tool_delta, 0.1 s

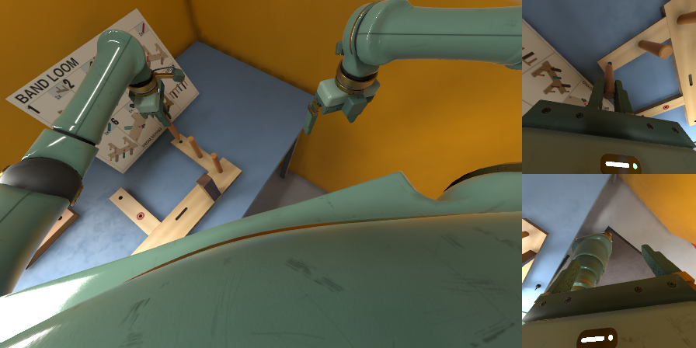R 178 397 307, 1 100 -1, 95 0 31, 110. L -277 489 383, 0 100 -1, 14 -1 -99, 18. Base. Camera 628, 2 92 39, 100 -2 0

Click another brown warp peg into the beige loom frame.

R500500500 L499500510500500500482 B500500500
